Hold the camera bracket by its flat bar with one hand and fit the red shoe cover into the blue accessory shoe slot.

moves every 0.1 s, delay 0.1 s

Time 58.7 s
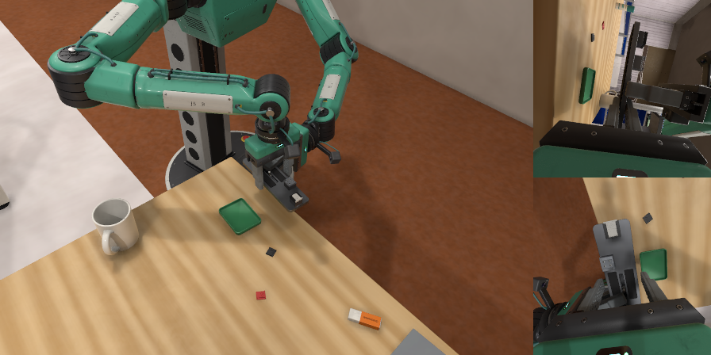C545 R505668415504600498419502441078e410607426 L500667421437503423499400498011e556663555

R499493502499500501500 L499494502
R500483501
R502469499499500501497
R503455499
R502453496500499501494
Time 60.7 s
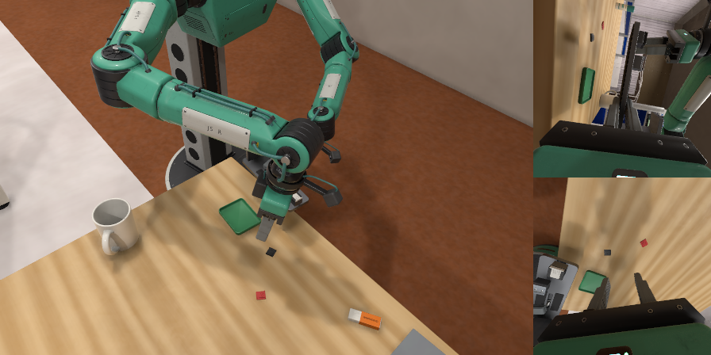C545 R500665375474596496481491402045e433604423 L500666420437503423498400498011e557663555

R495514473503485506496
R495515475504485507500
R496519479503487506500
R498526486502492503500
R499528493500496501500
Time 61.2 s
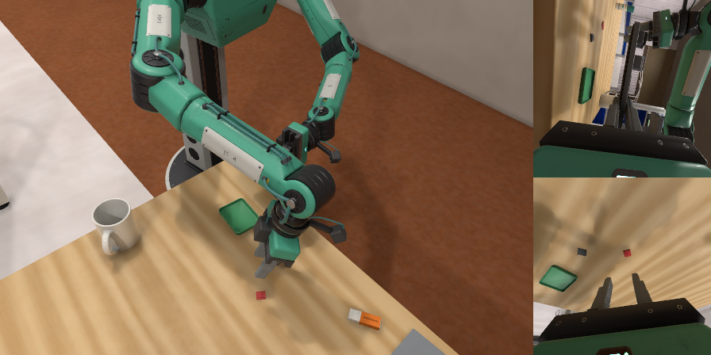C545 R498674360463593495509498400037e449608425 L500666420437502423498400498011e557663555

R500524498
R500515502
hold
R499499502500500500500
R499498502
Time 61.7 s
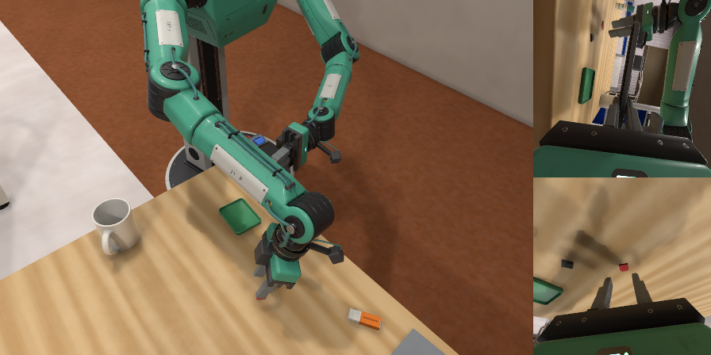C545 R498686357463593494513499401037e454614426 L500666420437503423498400498011e557663555

hold
R500499502
R500501501
R500503501500500500497
R499503501
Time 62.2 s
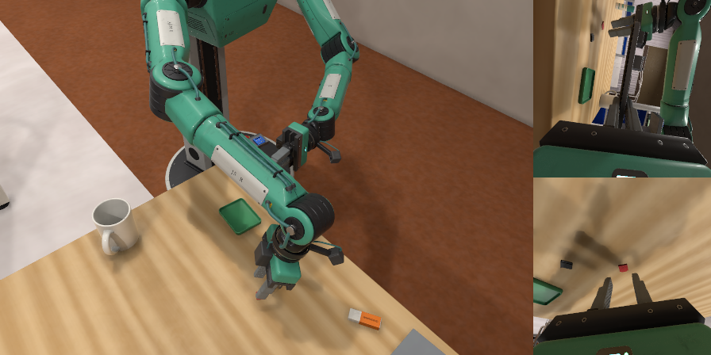C545 R498686357462593494513499401037e455615426 L500666421437502423498400498011e557663555

R500503501
R500503501
R499503501500499500500
R499503501
R500503502500500499497
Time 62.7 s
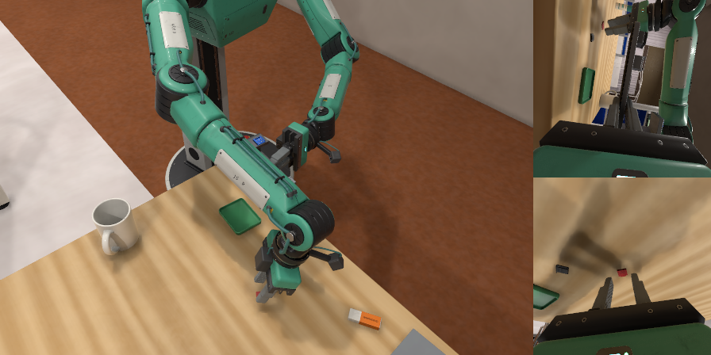C545 R498689356462592495513500401034e457617427 L500666421437502423498400498011e557663555

R500503502
R500502502500500500500
R500502502
R500502502
R499502502
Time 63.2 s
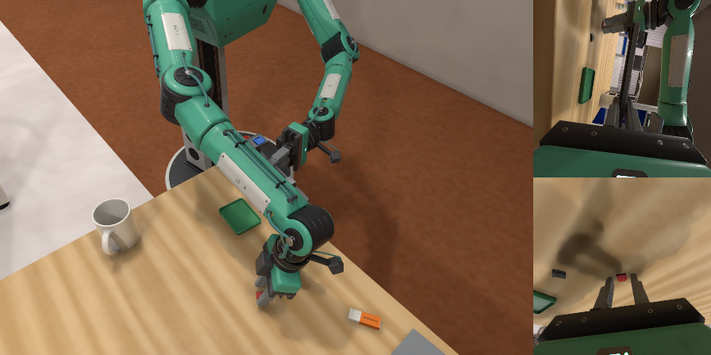C545 R499692356463593495513500401031e459619428 L500666421437502423498400498011e557663555

R499498503 L499498502500500500500
hold
hold
L500496502
hold
hold
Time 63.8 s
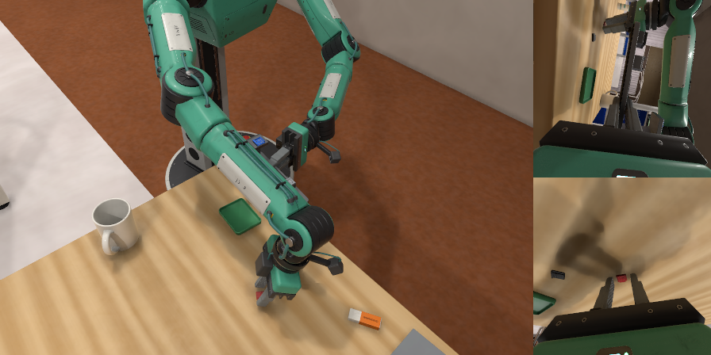C545 R499692356463593495513500401030e459619428 L500666421437504423498400497011e557662554

R499498502500500500470
hold
hold
hold
hold
hold
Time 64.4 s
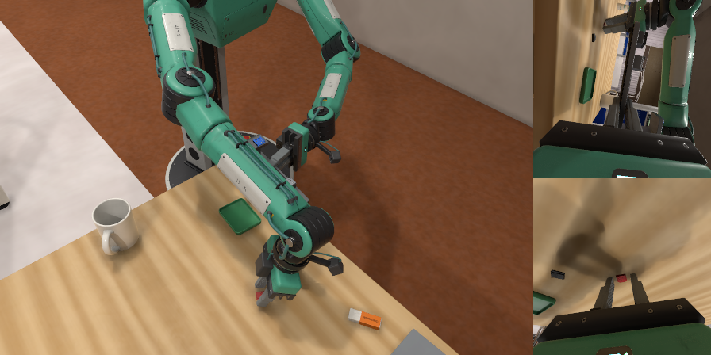C545 R499692356463593495513500401030e460619428 L500666421437504423498400497011e557662554

hold
hold
R500497503
R499495503
R499492503
R500485503
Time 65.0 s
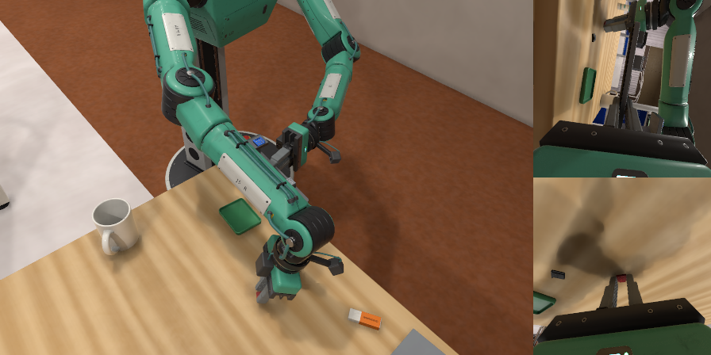C545 R499692356463593495513500401017e459619428 L500666420437504423498400497011e557662554

R501481503
R500486503
hold
R499497503
hold
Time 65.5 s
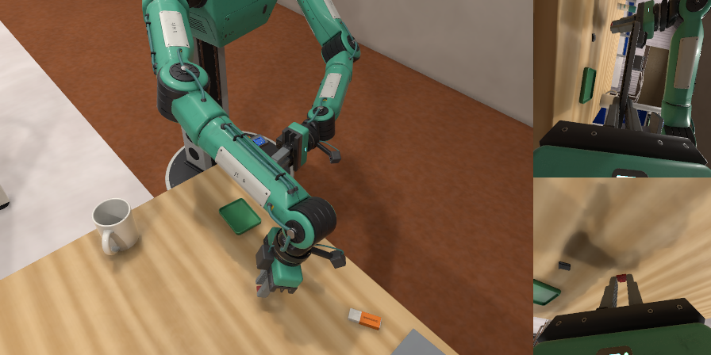C545 R499686356463593495513500401017e458616427 L500666421437504423498400497011e557662554

hold
hold
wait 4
R499485504
R500472505
R500464510500504499500
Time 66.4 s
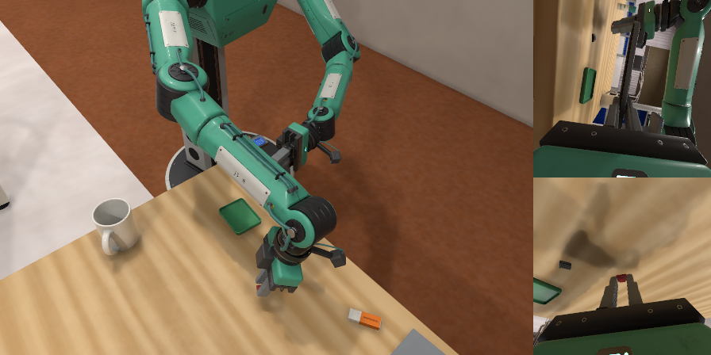C545 R499684356462593495513500401017e457615427 L500666420437504423498400497011e557662554

R501463518500508498500
R501469527500513498500
R502476533501516498500e482490498
R504480535501518498500e486491498
R505480536501519498500
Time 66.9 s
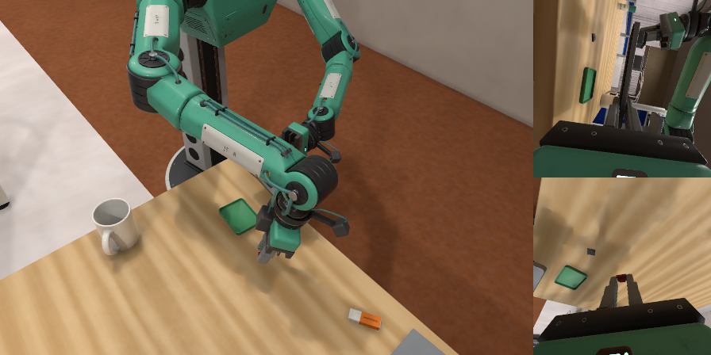C545 R500668366466594501496499400017e445607424 L500666421437504423498400497011e557662554

R504480536502519498500
R503479536502518499500
R504480536502518500500
R504480536502518500500
R504480535502519500500e491491501
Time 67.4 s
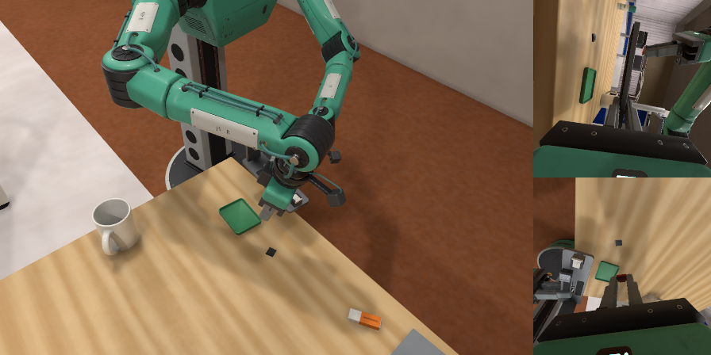C545 R502658384471595513462501407017e436604423 L500666420437504423498400497011e557662554

R504480535502519500500e492488500
R505479536503518501500e493489501
R504480536503518502500e494488501
R504480535503518502500e494489501
R504481535503518502500e493494501
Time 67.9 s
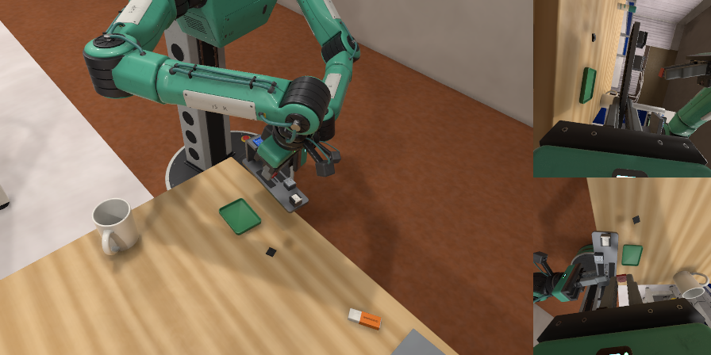C545 R503648403476594525433503425017e429599423 L500666420437504423498400497011e557663554

R500491533503514502500e491499501
R495501530502510501500
R493508523502505501500
R493509515501502500500
R496506508
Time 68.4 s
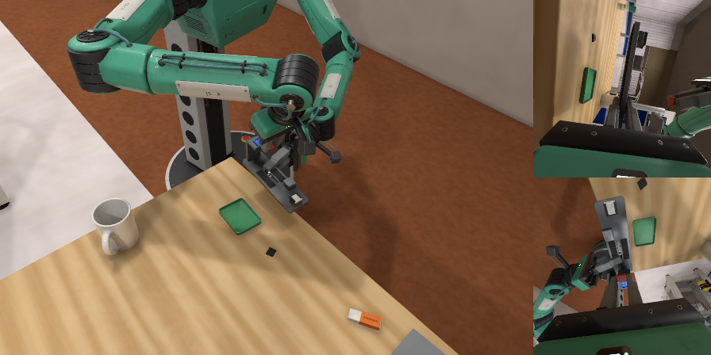C545 R502646418480592534419504442017e423598424 L500666421437504423498400497011e557663554

hold
R500499503
hold
hold
R498499503
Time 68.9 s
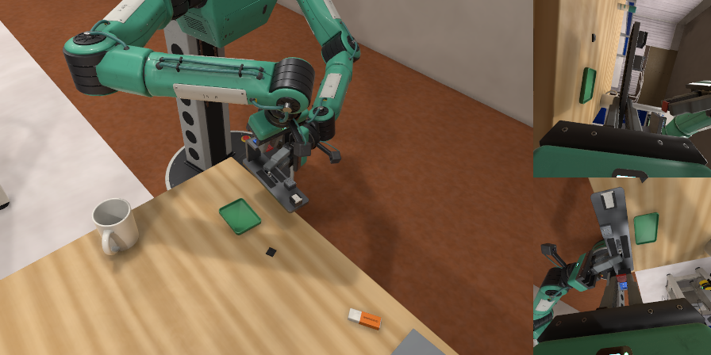C545 R501648420481592534418504443017e421599424 L500666420437504423498400497011e557663554

R497500504
R497501505
R497500506
R497499506
R497498505
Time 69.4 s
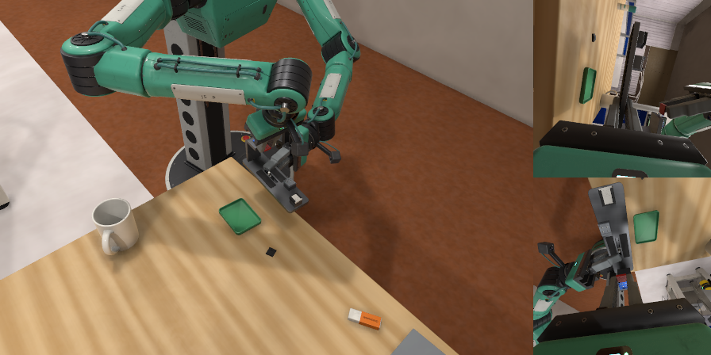C545 R500648421481592534418504443017e420599424 L500666420437504423498400497011e557663554

R497498505
R497498505
R498499505
R498499506500499501500
R498499505
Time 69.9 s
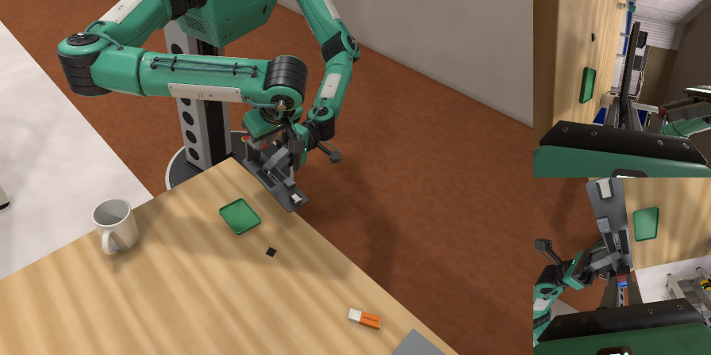C545 R498648423481592534418504443017e418599425 L500666421436503423498400497011e557663554

hold
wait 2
R499499503
R499499504
R498499504
R498499504
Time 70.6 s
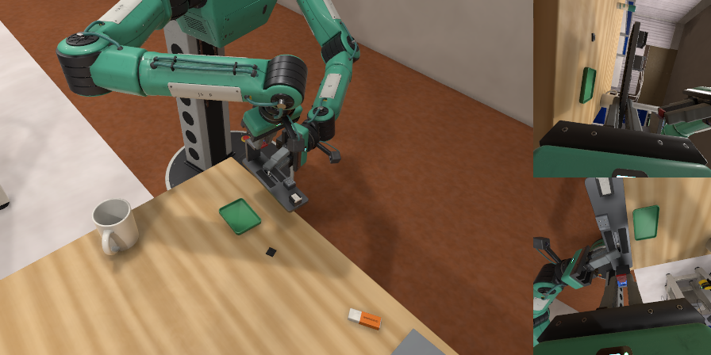C545 R498648423480592534419504442017e417599425 L500666421436503423498400497011e557663554

hold
hold
hold
R499499503500500500510
R499498503500500500507
hold
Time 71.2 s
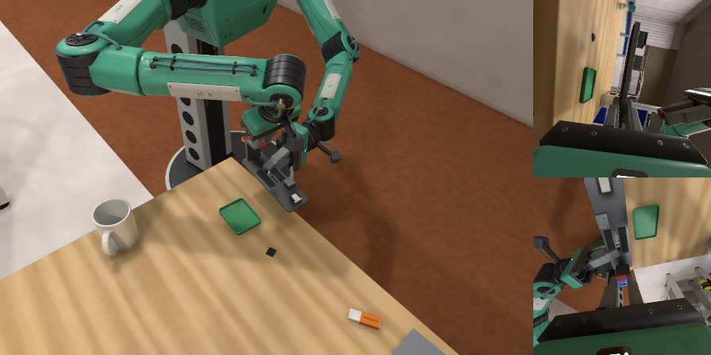C545 R498648424480592534419504442027e417599425 L500666421437503423498400497011e557663554

R500498502
R501499500
R503499497
R505499495
R505498495
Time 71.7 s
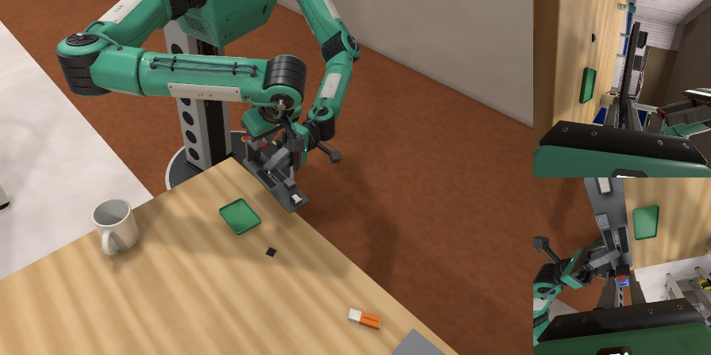C545 R498648423480592534419504442024e418599425 L500666420437504423498400497011e557663554

R505498495
R505498494
R504500496
R503502498
R501503500
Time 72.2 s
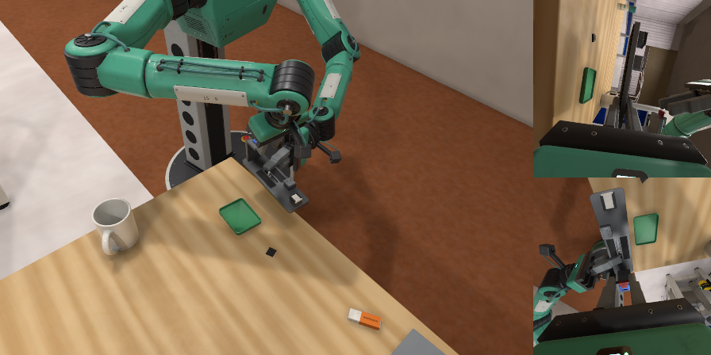C545 R501649419480592534419504442024e421599424 L500666420437504423498400497011e557663554

hold
hold
R500498502500500500476
hold
hold
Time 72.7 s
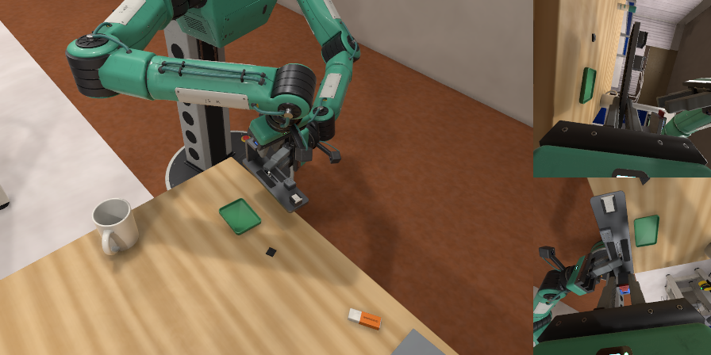C545 R501650419480592534419504442012e422600424 L500666421437504423498400497011e557663554

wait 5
R500499501
hold
hold
hold
R499498503
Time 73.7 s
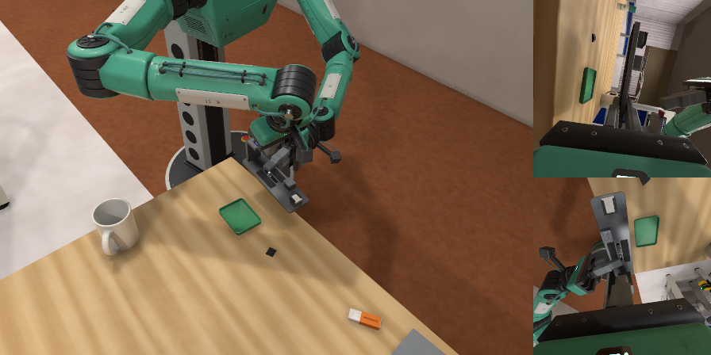C545 R502650419480592534419504442000e422600424 L500666420437504423498400497011e557663554

R498498505
R497498505
R497498505
R497498505
R498498505
